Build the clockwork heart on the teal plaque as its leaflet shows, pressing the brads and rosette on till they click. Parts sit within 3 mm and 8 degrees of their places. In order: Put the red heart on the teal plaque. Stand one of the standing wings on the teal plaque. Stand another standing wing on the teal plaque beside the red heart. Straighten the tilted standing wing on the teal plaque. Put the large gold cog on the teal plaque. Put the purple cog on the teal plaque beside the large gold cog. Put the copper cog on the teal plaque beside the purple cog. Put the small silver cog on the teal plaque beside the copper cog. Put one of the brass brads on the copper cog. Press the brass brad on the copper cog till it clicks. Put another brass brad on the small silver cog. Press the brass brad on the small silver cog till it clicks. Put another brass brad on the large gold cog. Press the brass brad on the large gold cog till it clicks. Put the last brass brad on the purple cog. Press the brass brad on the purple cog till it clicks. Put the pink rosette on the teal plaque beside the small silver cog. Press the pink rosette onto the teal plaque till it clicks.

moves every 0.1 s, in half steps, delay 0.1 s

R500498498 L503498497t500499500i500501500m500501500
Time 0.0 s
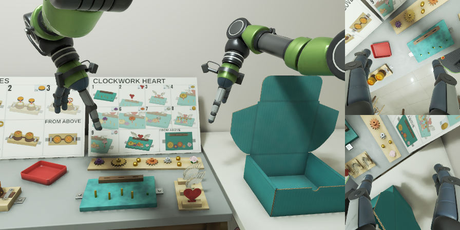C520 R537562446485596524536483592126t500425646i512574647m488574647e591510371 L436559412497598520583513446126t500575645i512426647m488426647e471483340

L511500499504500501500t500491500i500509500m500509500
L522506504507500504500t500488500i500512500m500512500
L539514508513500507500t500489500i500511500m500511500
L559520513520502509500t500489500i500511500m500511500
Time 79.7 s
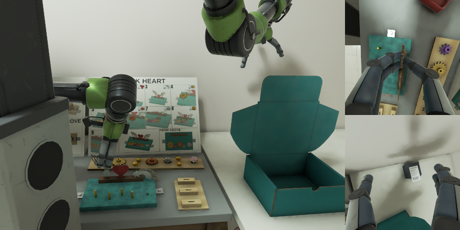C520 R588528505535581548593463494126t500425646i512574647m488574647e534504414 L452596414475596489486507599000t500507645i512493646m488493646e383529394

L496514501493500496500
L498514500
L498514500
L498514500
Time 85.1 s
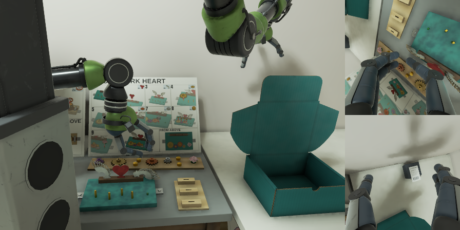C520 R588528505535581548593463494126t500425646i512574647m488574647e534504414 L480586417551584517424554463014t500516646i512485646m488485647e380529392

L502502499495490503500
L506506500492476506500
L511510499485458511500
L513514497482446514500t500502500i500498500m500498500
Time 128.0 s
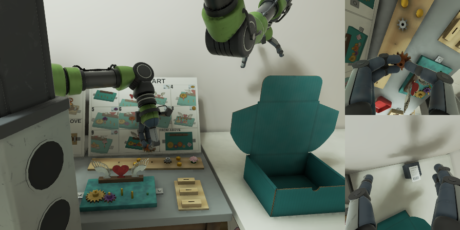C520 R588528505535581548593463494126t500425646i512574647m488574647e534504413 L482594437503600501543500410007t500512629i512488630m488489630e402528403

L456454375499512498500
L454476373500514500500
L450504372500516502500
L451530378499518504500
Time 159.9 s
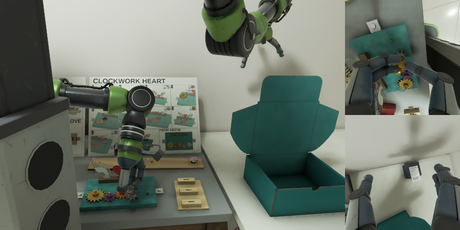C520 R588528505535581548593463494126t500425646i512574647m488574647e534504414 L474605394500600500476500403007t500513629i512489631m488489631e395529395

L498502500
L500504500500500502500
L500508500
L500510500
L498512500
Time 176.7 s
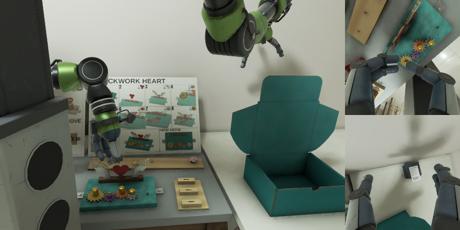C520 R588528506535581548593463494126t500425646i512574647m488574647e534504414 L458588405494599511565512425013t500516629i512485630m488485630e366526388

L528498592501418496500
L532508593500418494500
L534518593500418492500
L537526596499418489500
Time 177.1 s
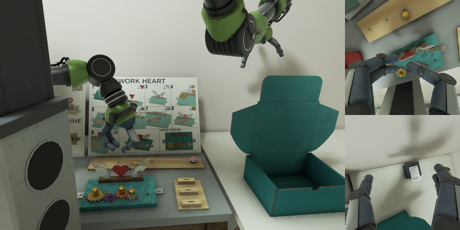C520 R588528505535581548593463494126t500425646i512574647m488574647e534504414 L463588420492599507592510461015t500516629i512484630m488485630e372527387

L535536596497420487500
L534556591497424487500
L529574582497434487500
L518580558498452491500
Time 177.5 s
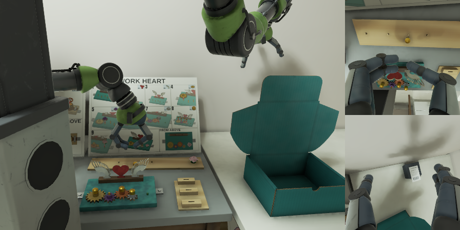C520 R588528506535581548593463494126t500425646i512574647m488574647e534504414 L469595435496600501600504504015t500516629i512484630m488485630e379528388

L508574533500472494500
L500552515
L497530503
hold
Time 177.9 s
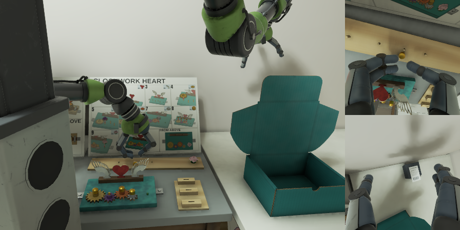C520 R588528506535581548593463494126t500425646i512574647m488574647e534504413 L471606441499600500598501520015t500516629i512484630m488485630e384529391

hold
hold
hold
L500514498
L502530499
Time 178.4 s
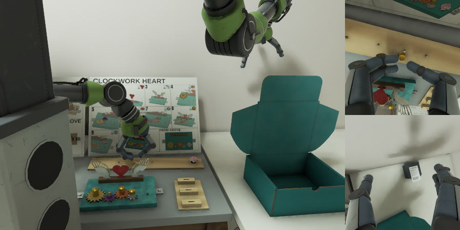C520 R588528505535581548593463494126t500425646i512574647m488574647e534504413 L471607441499600500598501520015t500516629i512484630m488485630e384529391

L502540499500500498500
L500538500
L498526500
hold
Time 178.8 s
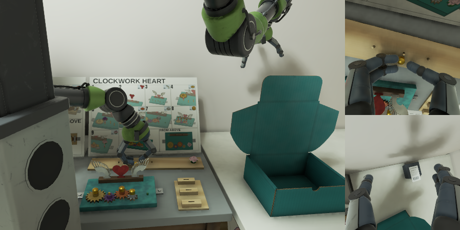C520 R588528506535581548593463494126t500425646i512574647m488574647e534504413 L471612441500600500598500520015t500516629i512484630m488485630e385529392

hold
hold
Lt500501501
Lt500496501i500505500m500505500
hold
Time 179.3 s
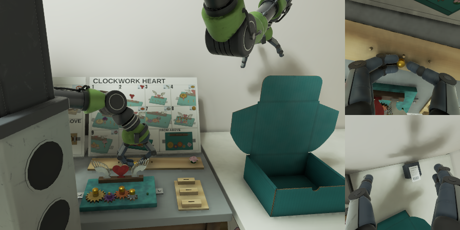C520 R588528505535581548593463494126t500425646i512574647m488574647e534504413 L471613441500600500598500520014t500516629i512484630m488485630e385529392

Lt500496500m500505500
Lt500495500i500505500m500505500
Lt500499499i500501499m500500499
Lt500497498i500502499m500501499
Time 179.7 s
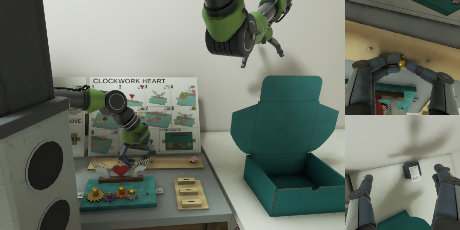C520 R588528505535581548593463494126t500425646i512574647m488574647e534504413 L471613441500600500598500520007t500513630i512489631m488490631e385529392

hold
Lt500496498i500502499m500502499
Lt500497499
hold
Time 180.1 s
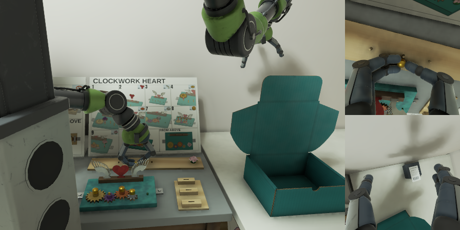C520 R588528506535581548593463494126t500425646i512574647m488574647e534504413 L471613441500600500598500520007t500513629i512489631m488490630e385529392

hold
L499478498
L497454495500504500500
L493422480501516502500
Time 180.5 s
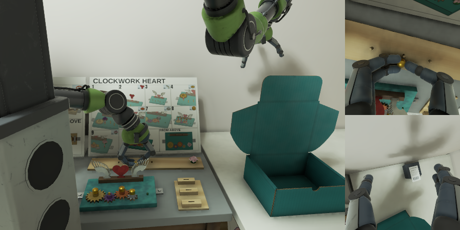C520 R588528506535581548593463494126t500425646i512574647m488574647e534504413 L471612441500600500598500520007t500513629i512489631m488490630e385529392

L486402459503530505500
L476400434503550505500
L470410416503564505500
L468426407503574505500
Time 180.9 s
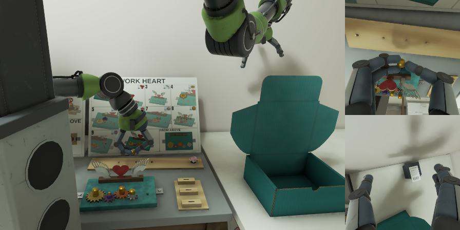C520 R588528506535581548593463494126t500425646i512574647m488574647e534504413 L469598435498600502600502503007t500513629i512489631m488490630e380529389

L469442403503578505500
L475458403501580502500
L479476404500580502500
L484494403500580502500
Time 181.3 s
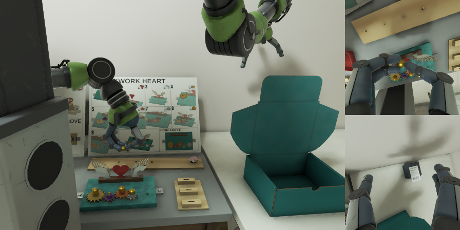C520 R588528505535581548593463494126t500425646i512574647m488574647e534504414 L464589420497600505592504462006t500513629i512489631m488490630e372527386

L486508403498580501500
L486520403496580501500
L483532407491578502500
L481552413489572501500
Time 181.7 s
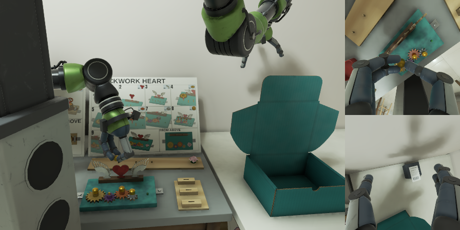C520 R588528505535581548593463494126t500425646i512574647m488574647e534504414 L462590405499600506567505426006t500512629i512488631m488490630e369527388

L483570423487564501500i500503498
L485578445490546499500
L490572468
L493548486
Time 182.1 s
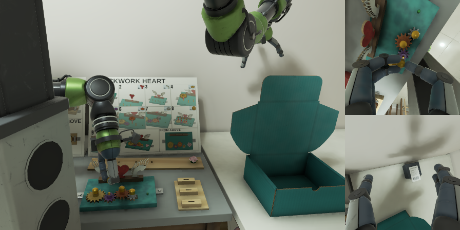C520 R588528506535581548593463494126t500425646i512574647m488574647e534504414 L460602393499600501539501408006t500512629i512489630m488490630e371527390

L496526493498504500500
hold
hold
L498500500
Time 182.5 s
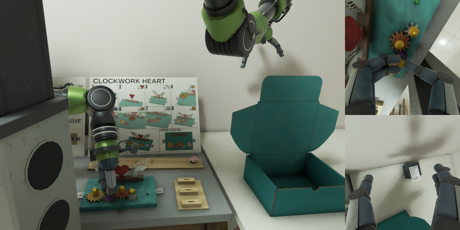C520 R588528506535581548593463494126t500425646i512574647m488574647e534504414 L459605392500600500537500407006t500512629i512489630m488490630e371528390

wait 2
L498502501
L498504501
L498508501
L498510500
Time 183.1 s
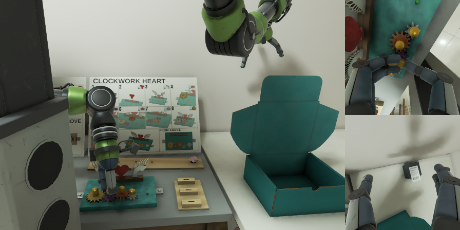C520 R588528505535581548593463494126t500425646i512574647m488574647e534504414 L459605393500600500537500407006t500512629i512489630m488490630e372528390

L498512500
L499510498
hold
hold
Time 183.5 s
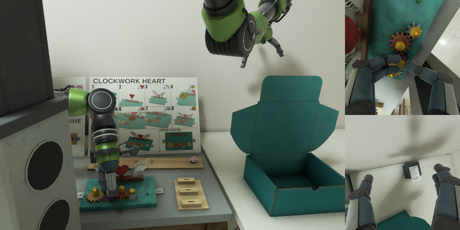C520 R588528505535581548593463494126t500425646i512574647m488574647e534504414 L459607393499600500537500407006t500512629i512489630m488490630e372528390

hold
L498500500
hold
Lt500498500i500502499
Lt500499500i500501500m500501500
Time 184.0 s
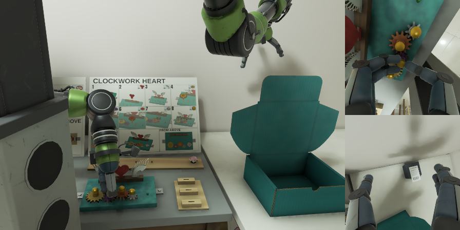C520 R588528505535581548593463494126t500425646i512574647m488574647e534504414 L459607393500600500537500407006t500513629i512489630m488490630e372528390

Lt500501500i500499500m500499500
Lt500502499i500498500m500497500
Lt500503500i500497500
Lt500502500
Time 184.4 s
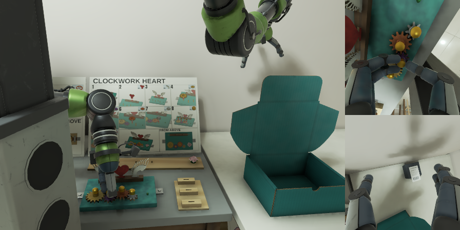C520 R588528505535581548593463494126t500425646i512574647m488574647e534504414 L459607393500600500537500407009t500514629i512488630m488488630e372528390

L498496500
L499484498502500499500m500498500
L498470500
L496472501
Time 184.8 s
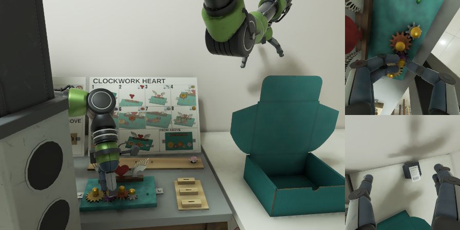C520 R588528506535581548593463494126t500425646i512574647m488574647e534504414 L459606393500600500537500407013t500516629i512486630m488486630e372528390

L495482505t500496500i500504500m500504500
L494492509t500495500i500505500
L493498511t500495500
L496506507t500495500i500505500m500505500
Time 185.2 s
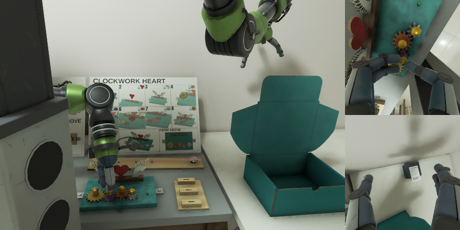C520 R588528505535581548593463494126t500425646i512574647m488574647e534504414 L459603394500600501537501407006t500512629i512489631m488489630e370527390

L497516503t500495500i500505500m500505500
L498520501t500495500i500505500
L498522500t500499500i500501500m500500501
L498526501t500496498i500503498m500503498
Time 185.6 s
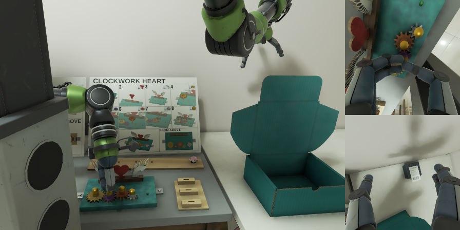C520 R588528505535581548593463494126t500425646i512574647m488574647e534504414 L459605395500600501537500407000t500506628i512494631m488493630e371527390

L496526501t500493496i500507496m500508496
L496526501t500489493i500512492m500512492
L496524501t500490494i500512493m500512493
hold
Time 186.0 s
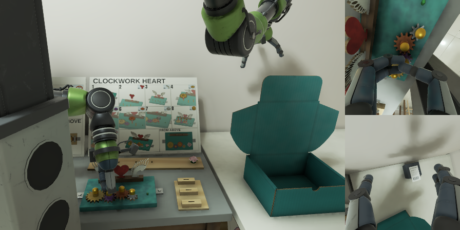C520 R588528505535581548593463494126t500425646i512574647m488574647e534504414 L459607395500600500537500407000t500500623i512497628m488495628e372527390

Lt500492496
Li500509495
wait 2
L494496499
L499472498
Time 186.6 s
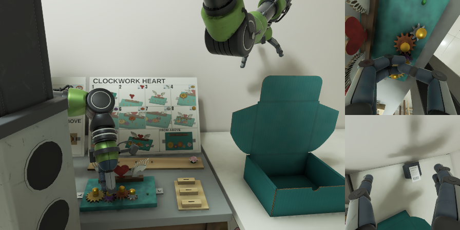C520 R588528505535581548593463494126t500425646i512574647m488574647e534504414 L459607395501600500537500407000t500500622i512498627m488495628e372528390

L514440495500498500500
L539414492498496500500
L574414494498488500500t500500499i500501498m500501498
L601426501500480500500t500515504i500488501m500488501
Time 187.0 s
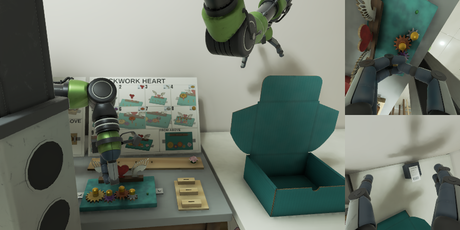C520 R588528506535581548593463494126t500425646i512574647m488574647e534504414 L462598394501600500538500408000t500500624i512498628m488497628e371528390

L614446521502468500500t500526506i500476502m500482502
L615460542502460500500m500477502
L603474564504454501500t500518503i500483502m500483502
L590484577504450501500
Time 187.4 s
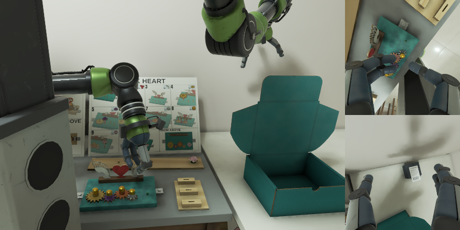C520 R588528505535581548593463494126t500425646i512574647m488574647e534504414 L480590398500600501553501415028t500523629i512478630m488479630e384529393

L579492586504450501500
L576498590502450500500t500502500
L577504594502450500500i500499500
L578510597500450498500
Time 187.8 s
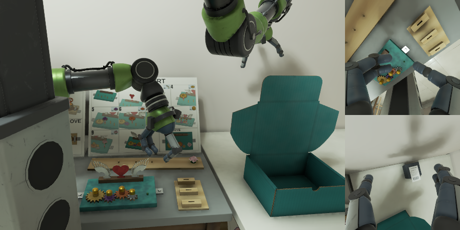C520 R588528505535581548593463494126t500425646i512574647m488574647e534504414 L493589412498600502574502433039t500529630i512472631m488473631e397529397

L582516600500450498500
L581520601499450496500
L580524605499450496500
L578528605499450496500
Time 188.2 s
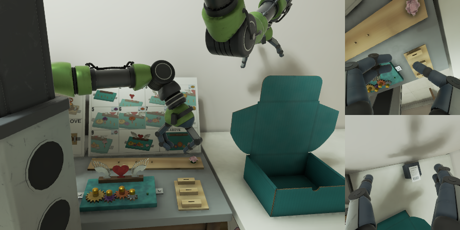C520 R588528506535581548593463494126t500425646i512574647m488574647e534504413 L507592428498600500590502456040t500529630i512472631m488472631e410526402

L573542601500454498500
L563558593500460498500
L542568569502470499500
L522568543
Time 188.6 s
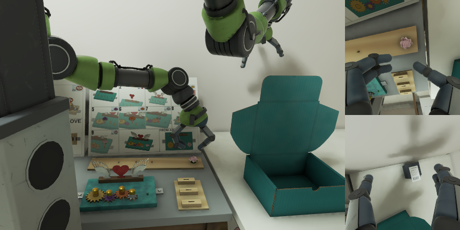C520 R588528506535581548593463494126t500425646i512574647m488574647e534504413 L518599444499600499598501479040t500529630i512472631m488472631e424520411

L506548518502490499500
L499526506
hold
hold
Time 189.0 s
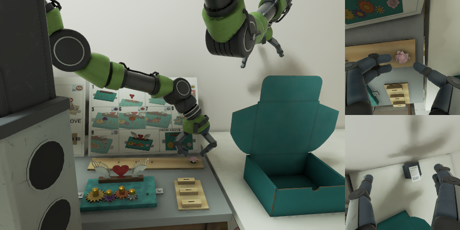C520 R588528506535581548593463494126t500425646i512574647m488574647e534504413 L520606448499600499599501486040t500529630i512472631m488472631e432516415

hold
hold
L500512498500502498500
L500526498
L500534498
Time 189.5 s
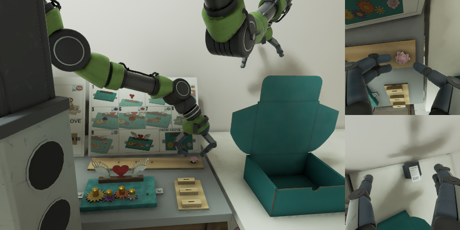C520 R588528506535581548593463494126t500425646i512574647m488574647e534504413 L521607448499600500599500486040t500529630i512472631m488472631e432516415

L498534500
L498522500
hold
hold
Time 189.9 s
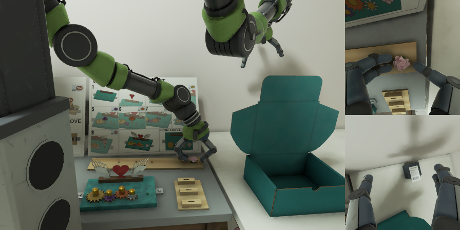C520 R588528506535581548593463494126t500425646i512574647m488574647e534504413 L521613448500600500599500485040t500529630i512472631m488472631e436513417

hold
hold
Lt500495500i500505500m500505500
hold
Lt500495500i500505500m500505500
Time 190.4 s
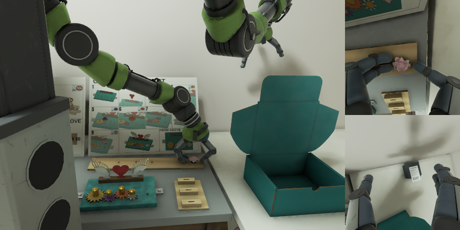C520 R588528505535581548593463494126t500425646i512574647m488574647e534504413 L521613448500600500599500485039t500528630i512472631m488473631e436513418

Lt500495500i500505500m500505500
Lt500495500i500505500m500505500
Lt500499500i500501500m500505500
Lt500499499i500501499m500501499
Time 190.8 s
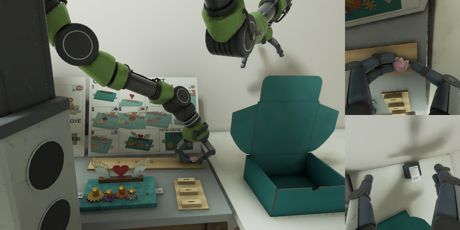C520 R588528506535581548593463494126t500425646i512574647m488574647e534504413 L521613448500600500599500485028t500523630i512478631m488479631e436513418

Lt500496497i500503498m500502498
Lt500495497i500504498
Lt500496498i500503499
hold
